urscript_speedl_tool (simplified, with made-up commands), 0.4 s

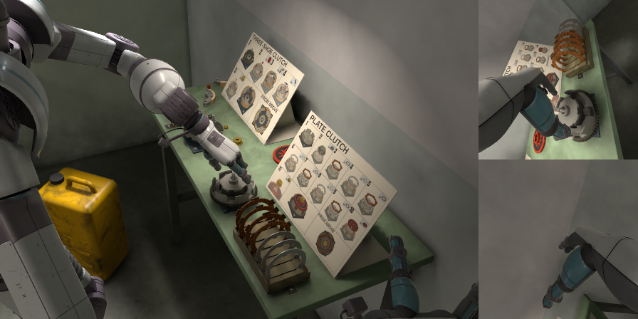R 314 595 505, 44 -11 89, 88 24 -40, 119, tips 21 -14 152, 30 130 154, 6 130 155. L -20 883 1099, 26 92 30, -80 3 60, 58, tips 22 -4 153, 22 -112 155, 8 -54 92. Camera 1827, 0 61 80, 100 0 0

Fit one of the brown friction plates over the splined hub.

right: speedl(in_tool([0.000, 0.000, 0.000, 0.00, 0.00, 0.00]), a=5)
right: rq_move(0)
right: set_thumb([0.000, 0.000, 0.000])
right: set_index([0.000, 0.000, 0.000])
right: set_middle([0.000, 0.000, 0.000])
left: speedl(in_tool([0.079, -0.030, -0.112, 0.26, -0.24, 0.12]), a=5)
left: rq_move(168)
left: set_thumb([-0.001, -0.035, 0.000])
left: set_index([-0.001, 0.030, 0.000])
left: set_middle([0.000, 0.000, 0.000])
